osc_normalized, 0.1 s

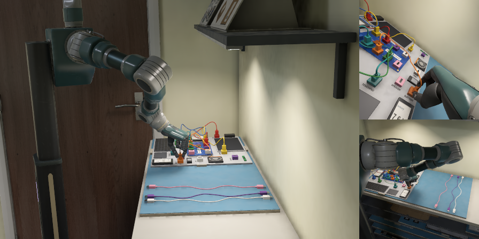R 396 -215 56, 8 3 -100, 94 -33 7, 3, tips 16 34 124, 16 59 126, 7 45 63, -10 43 56, -22 42 51. Camera -222 -1780 593, 36 91 -23, 93 -37 -3

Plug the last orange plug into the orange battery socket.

[0.004, -0.003, 0.010, 0.003, -0.004, 0.001, 1.00, -0.005, -0.026, 0.010, -0.007, 0.023, 0.011, 0.000, 0.000, 0.000, 0.000, 0.000, 0.000, 0.000, 0.000, 0.000]
